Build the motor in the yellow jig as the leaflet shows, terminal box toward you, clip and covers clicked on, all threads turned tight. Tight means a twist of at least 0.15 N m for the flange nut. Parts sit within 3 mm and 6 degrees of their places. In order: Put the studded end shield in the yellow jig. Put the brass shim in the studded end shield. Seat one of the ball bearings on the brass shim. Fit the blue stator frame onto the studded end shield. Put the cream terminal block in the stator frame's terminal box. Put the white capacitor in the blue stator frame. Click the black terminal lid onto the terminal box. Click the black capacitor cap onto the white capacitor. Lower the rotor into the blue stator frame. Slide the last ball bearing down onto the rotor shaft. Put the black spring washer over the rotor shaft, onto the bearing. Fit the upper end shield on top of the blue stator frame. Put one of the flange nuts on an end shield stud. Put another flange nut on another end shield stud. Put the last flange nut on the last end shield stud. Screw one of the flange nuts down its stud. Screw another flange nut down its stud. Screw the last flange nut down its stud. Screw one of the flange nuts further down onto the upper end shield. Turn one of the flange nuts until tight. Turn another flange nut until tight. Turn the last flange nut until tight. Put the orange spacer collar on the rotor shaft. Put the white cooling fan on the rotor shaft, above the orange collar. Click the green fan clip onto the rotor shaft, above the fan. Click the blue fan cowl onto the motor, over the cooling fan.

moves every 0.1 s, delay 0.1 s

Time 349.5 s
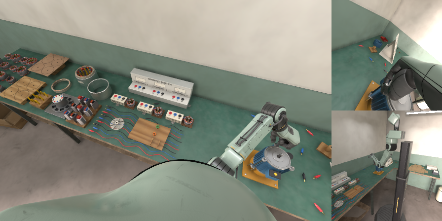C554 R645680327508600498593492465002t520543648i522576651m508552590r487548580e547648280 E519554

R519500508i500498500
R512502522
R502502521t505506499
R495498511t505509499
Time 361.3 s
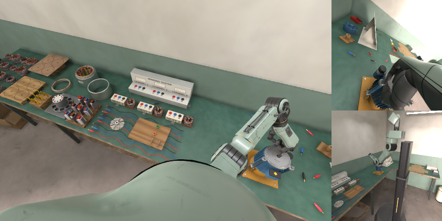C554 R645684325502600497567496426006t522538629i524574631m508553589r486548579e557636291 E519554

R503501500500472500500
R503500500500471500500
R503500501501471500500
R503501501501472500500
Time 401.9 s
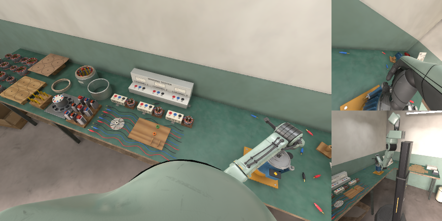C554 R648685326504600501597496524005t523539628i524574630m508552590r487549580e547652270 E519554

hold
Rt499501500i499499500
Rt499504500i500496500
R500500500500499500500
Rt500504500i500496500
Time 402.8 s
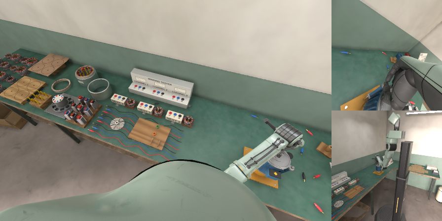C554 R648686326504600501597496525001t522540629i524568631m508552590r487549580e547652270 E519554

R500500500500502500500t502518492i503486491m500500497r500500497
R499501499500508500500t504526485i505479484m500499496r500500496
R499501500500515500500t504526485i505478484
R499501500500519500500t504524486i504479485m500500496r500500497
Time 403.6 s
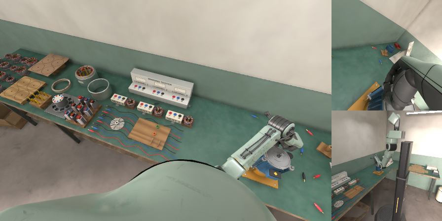C554 R648686326504600500600496492000t520543628i525566630m508552582r487549573e548650275 E519554

R499502500500519500500t507529480m500500496r500501497
R499502500499519500500
R499502500499519501500m500501498r500501497
R498502500500519501500
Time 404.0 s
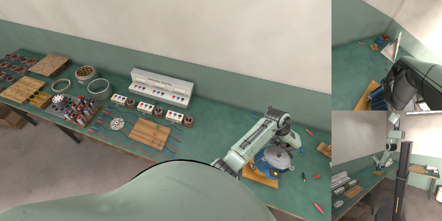C554 R648685326504600499593495463000t519543629i525566631m508552578r487550570e550646281 E519554

R498502500500518500500
R499502500500511500500t508529480m500502499r500501499
hold
hold
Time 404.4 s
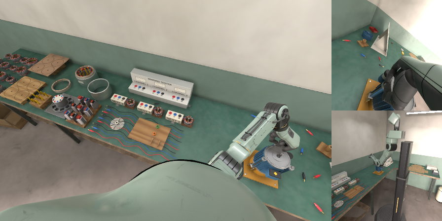C554 R648685326504600498582496442000t519543629i525566631m508553576r487551568e553642286 E519554

R499503500499500501500t506523486i504479485
R498503500t502508496i501492496
Rt500499500i499500500m500499500
Ri500501500
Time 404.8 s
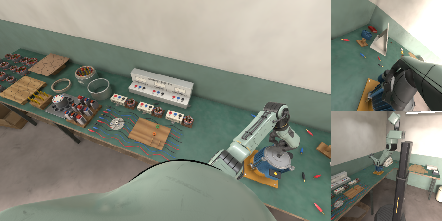C554 R648685326504600497581495442000t520543629i525566631m508554576r487551567e554641286 E519554

R498502499t500499500
R498500498t500498500i501501500
R497498497t500496500i500503500
R496497495t501494500i499507499m500499504r500498504
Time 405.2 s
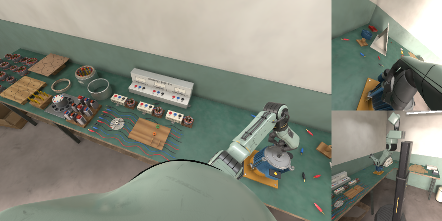C554 R647686326503600497581496442000t520541628i525568631m508553576r487551567e553642286 E519554

R495497494t501497500i498507499m500499508r500499506
R496498494t502500500i499504499m500499510r500499506
R498499497i499500500r500499507
Ri500499500m499500506r500499507
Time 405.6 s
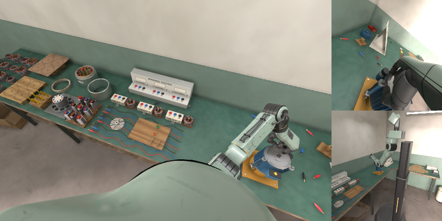C554 R645685323503600497581496442007t521537628i524575630m508552583r487550573e552644284 E519554

Rr500498506
Rr500500505
R500500500500499500500r500500503
R502500503500491500500
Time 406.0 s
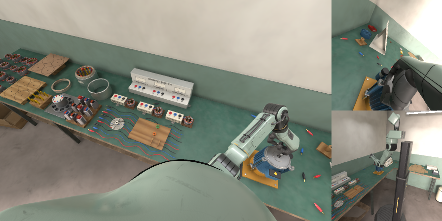C554 R645685323503600497581496442006t522538628i524574630m508552589r487548580e551644284 E519554

R504501506500483500500
R505503507501481500500r500500499
R505504506501482500500r500500498
R503503503500489500500
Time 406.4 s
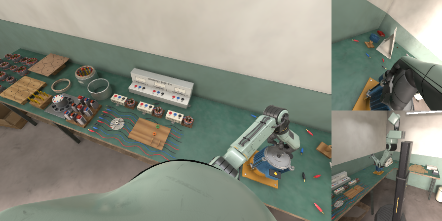C554 R647685325503600498591496460005t522538628i524574630m508552589r487548582e550646281 E519554

R501501501
hold
hold
Rt500501500i500499500
Rt500504500i500495500
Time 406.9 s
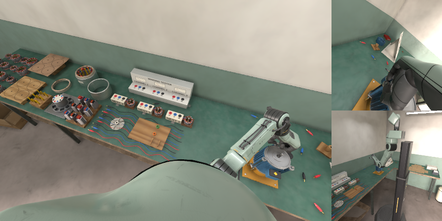C554 R647686326503600498595496469005t522538628i524574630m508552589r487548580e549647280 E519554

hold
Rt500504500i500495500
Rt500503500i500495500
Rt500498500i500499500
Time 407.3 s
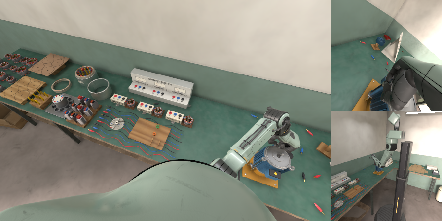C554 R647686326503600498595496469000t522542629i524570631m508552589r487548580e549647280 E519554

Rt502508496i502491495m500501499r500500498
Rt503519488i504481487m500500497r500500496
Rt504528481i506474480m501500496
Rt504527482i505475481m500500496r500500496
Rt505526484i505476483m500500496r500500497
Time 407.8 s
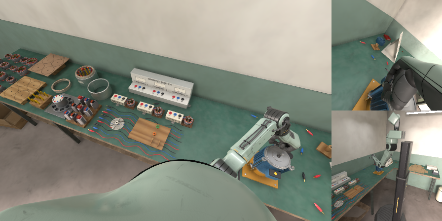C554 R647686326503600498595496469000t522544628i525568630m508552586r487548577e549647280 E519554

Rt504523487i504478486m500500496r500500497
Rt504519490i503481489m500500496r500500497
Rt504515492i503485491m500500496r500501497
Rt503513493i502487492m500500496r500501497
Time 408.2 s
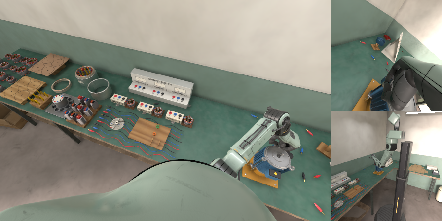C554 R647686326503600498595496469000t521544628i525568631m508552581r487548573e550647280 E519554

R499501500500506500500t504515492i503486491m500500497r500501497
R499501500500513500500i503485491m500501497r500501497
R499501500500517500500t504516491
R498502500500517500500t504519489i504482488m500502499r500502498
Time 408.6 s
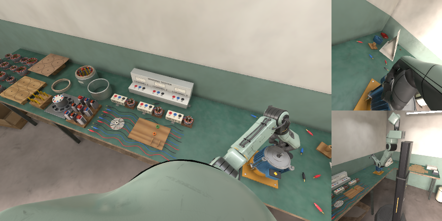C554 R647686326503600498592496460000t521544628i525567631m508553577r487550569e551645282 E519554

R499502501500517500500t504522487i503479486
R499502501500517500500t505524485i504477484
R498502500500517500500t506527482i505474481
R498502500499518501500t507528481i506473480
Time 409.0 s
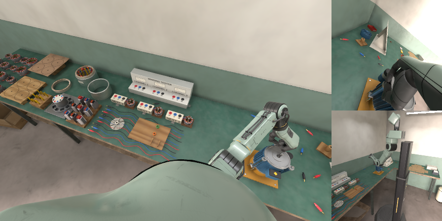C554 R647686326503600497578496438000t521544628i525568631m508555576r487552567e554640287 E519554

R498502500499518501500
R498502501500517501500
R498502501500517501500
R498502501500516500500
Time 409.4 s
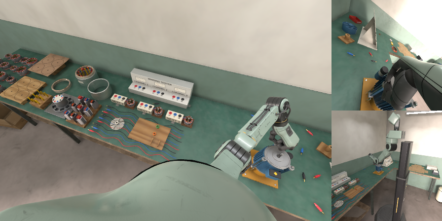C554 R647686326502600496559496419000t521544628i525568631m508555576r487552567e560632293 E519554

R498502501500511500500
hold
hold
Rt506523485i505477484
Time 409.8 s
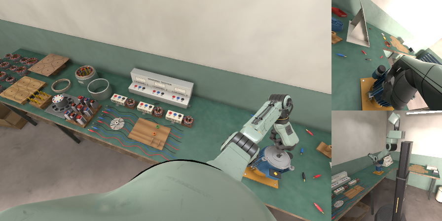C554 R647686326502600496545496411000t521544628i525568631m508555576r487552567e564626297 E519554

R498501501t502510495i501490495
Rt500499500i501500500
R497500500i501501500
Rt500499500i500501500
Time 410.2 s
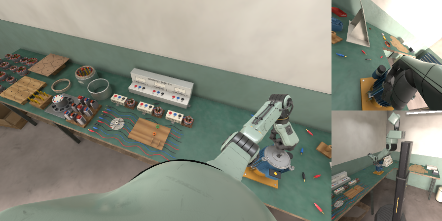C554 R647686327502600496545496411000t521544628i524568631m508555576r487552567e564625297 E519554

R497499499t500499500i500501500
R496498498t500497500i500502499
R494497497t500495500i499505499m500499503r500499503
R493497497t501496500i499506499m500499507r500498506
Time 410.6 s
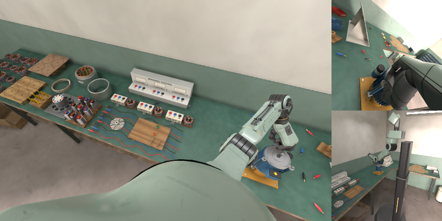C554 R646686326501600496545496411001t521542628i525570631m508555576r487552567e563627296 E519554

R493498497i499503500r500499507
Rm500500507r500499507
Ri500499500m500500506r500499506
Rm500499506r500498505
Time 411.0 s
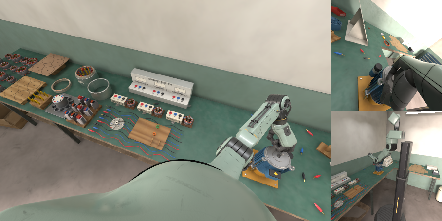C554 R643685325501600496545496411006t522538628i524575631m508553583r487550574e561631295 E519554

Rr500499503
R500500500500498500500
R501499500500490500500m500500501
R502499501500481500500
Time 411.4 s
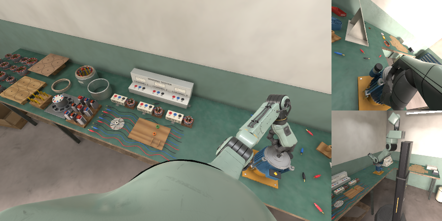C554 R643685325501600496546496412006t522538628i524574630m508552589r487548579e560631294 E519554

R503499501500475500500
R503499500500473500500
R503500500501472500500r500500501
R504501500501472499500
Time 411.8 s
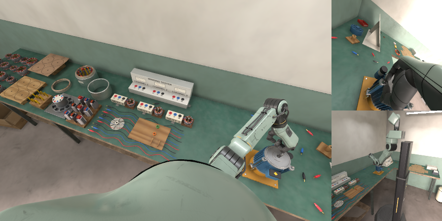C554 R645684325502600496574496433006t522538628i524574630m508552589r487548579e554640288 E519554

R504500500501472499500
R503500501501472500500
R503500501501472500500
R504500501500472499500
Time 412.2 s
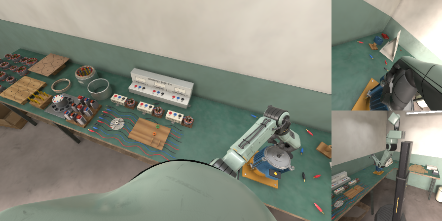C554 R646684326503600498595497470006t522538628i524574630m508552589r487548580e549648279 E519554

R504500501500473499500
R503501500501473500500
R503503500501476500500
R503504500501482500500
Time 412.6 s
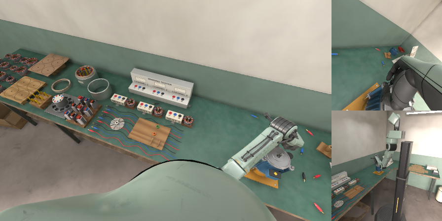C554 R648684326504600500599496512006t522538628i524574630m508552589r487548580e547651272 E519554

R501503500501490500500
hold
hold
R500500500
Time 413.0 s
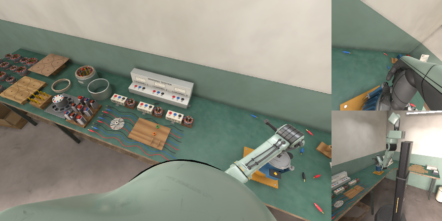C554 R648686326504600501596496529006t522538628i524574630m508552589r487548580e547652269 E519554

R500500500500500500500t501501500i500498500
Rt500504500i500495500
R500501500t500504500
Rt500504500i500495500
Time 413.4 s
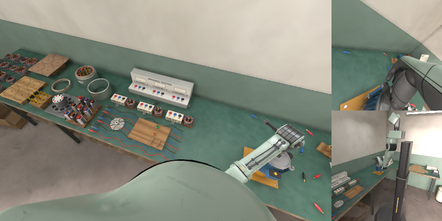C554 R648686326504600501596496529002t522540628i524571631m508552589r487548580e547652269 E519554

Rt501498500i501495500
Ri501495500
Rt500499500i500499500
Rt501507497i501495496m500500498r500500498
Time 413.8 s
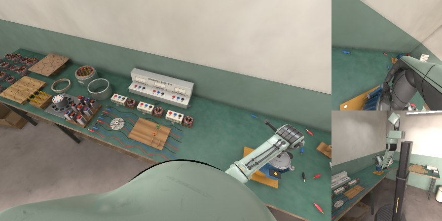C554 R648686326504600501596495529001t523539628i525567631m508552589r487548580e547652269 E519554

R499500500500501501500t501514494i502489493m500500496r500500496
R499500500500507500500t502518491i503485490
R500500500500514500500i503485491m500500496r500500496
R500500500500516500500t502518491i503484491m500500496r500500497
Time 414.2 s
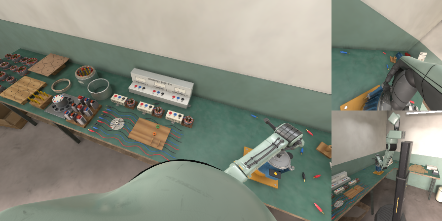C554 R648686326504600501598496521000t522542628i525566630m508552586r487548576e547652270 E519554

R500501500500517500500m500500496r500500497
R499501500500517500500m500500496r500500497
R499501500499517500500t504518491m500500496r500501497
R499502500499517500500
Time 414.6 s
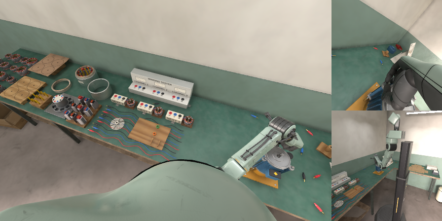C554 R648686326504600501600496496000t520542628i526565630m508553581r487548572e547651273 E519554

R499502500500517500500m500500497r500501497
R499502500500517501500
R499502500499517501500t506518490m500501498r500501498
R499502500499517500500
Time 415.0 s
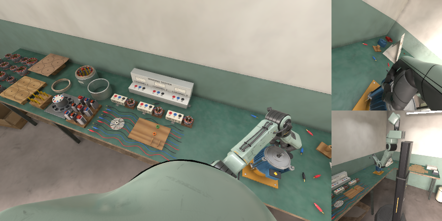C554 R648686326504600499595496470000t519542628i526566630m508553577r487550569e549648279 E519554

R499502500500516500500m500501499r500502499
R499502500500510500500
hold
hold
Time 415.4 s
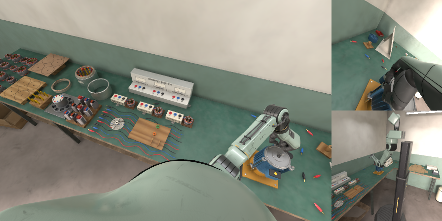C554 R648686326504600498588495453000t519542628i526566630m508554576r487552568e551644283 E519554

R499502501500500501500t505514493i502488493
R499502501500500502500t502505498i501496498
Rt499499500i499500500
R500501502i497501500
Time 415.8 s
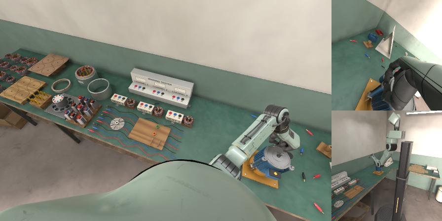C554 R648686326503600498588496453000t520543628i528566631m508554576r487552568e552644283 E519554

R499500500t499498500i498501500
R498499498t500498500i499501500
R497498495t500496500i499503499
R496497494t501496500i499507499m500499504r500499503
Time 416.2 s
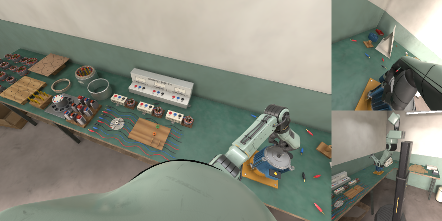C554 R647685325503600498588497453001t519541628i525568631m508554576r487552568e552644283 E519554

R496498494t502498500i498508499m500500507r500499506
R497498495i499504500m500500507r500499506
R499499497t502501501m500500507r500499506
Ri500499501m500499506r500498505
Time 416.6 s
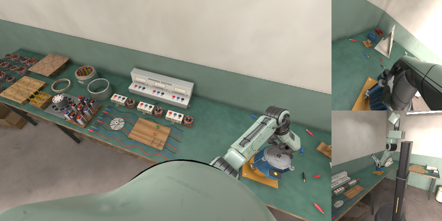C554 R646685323503600498588497453007t521538628i524575630m508553583r487550574e550646281 E519554

Rm500499505r500498505
Rm500500503
R500500500500499500500
R501500501500491500500
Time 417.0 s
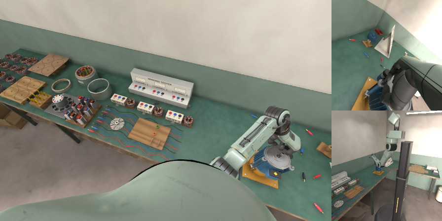C554 R646685323503600498588497453005t522539629i524574631m508552589r487548579e550646281 E519554

R502499503500482499500
R503499505500477499500
R504500505500476499500
R503503504501479499500
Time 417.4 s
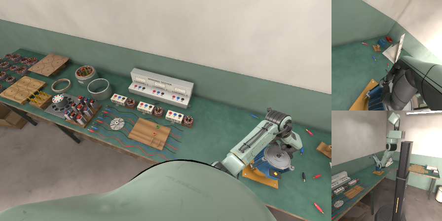C554 R647684325504600498598496479006t522539629i524574631m508553589r487548579e548649278 E519554

R502504503501483499500
R501503502500490500500
hold
hold
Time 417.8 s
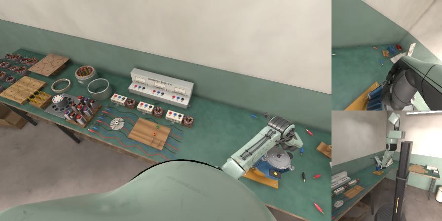C554 R648686326504600499600496500006t522539629i524574631m508553589r487548579e547651274 E519554

hold
Rt500503500i500496500
Rt500505500i500495500
R500500500501500500500i500495500
Rt500504500i501494500
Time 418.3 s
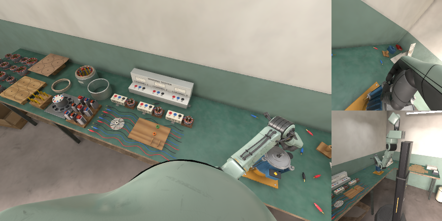C554 R648686326504600500600496500001t522542629i524570631m508553589r487548579e547651274 E519554

Rt500498500i501494500
R501501500t501504497i501495497
Rt502516490i503485489m500500497r500500497
Rt504527482i505478482m500500496r500500496
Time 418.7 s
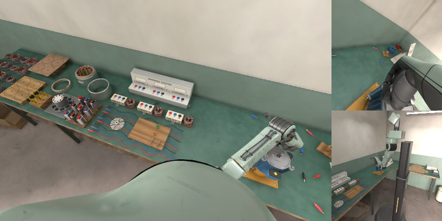C554 R648686326504600500600496500000t522542629i525566631m508553589r487548579e547651273 E519554

Rt504530481i505475481
Rt505531480i505474480m500500496r500500497
Rm500500496r500500497
R500501500m500500496r500500497
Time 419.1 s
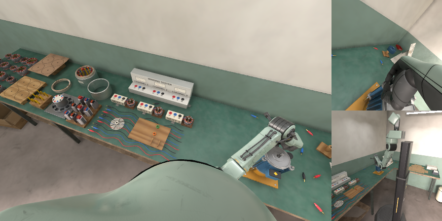C554 R648686326505600501600495500000t521543629i525567631m508553584r487548575e547651273 E519554

Rm500500496r500501497
Rm500500496r500501497
R500501500500501500500
R500501499500504500500m500501497r500501497
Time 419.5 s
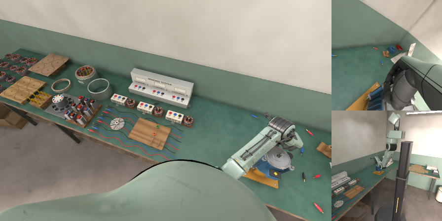C554 R648686326505600501600495499000t521543629i525567631m508553579r487549571e547651273 E519554

R500501499499507500500
R500502500499509500500
R500500500500498500500r499502499
hold
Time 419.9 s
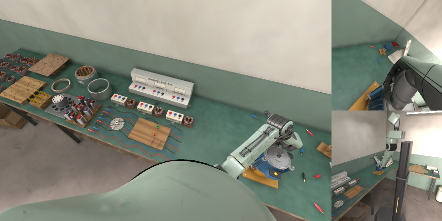C554 R648686326505600499599495490000t520544629i525567631m508554576r487550568e548650275 E519554

hold
hold
hold
R500501500500506500500
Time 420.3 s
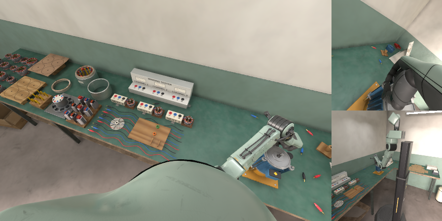C554 R648686326505600500600495495000t521544629i525567631m508554576r486552568e547651274 E519554

R500501500500512500500
R500501500500514500500
R500501500500514500500
R500501500500509500500
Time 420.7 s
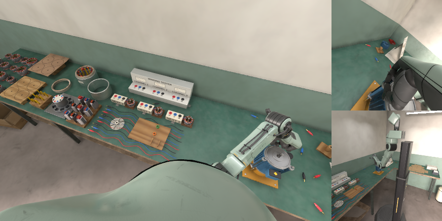C554 R648686326505600499598495478000t519544629i525567631m508554576r486552568e548649277 E519554

hold
hold
R500502499500506501500
R499502499500512501500
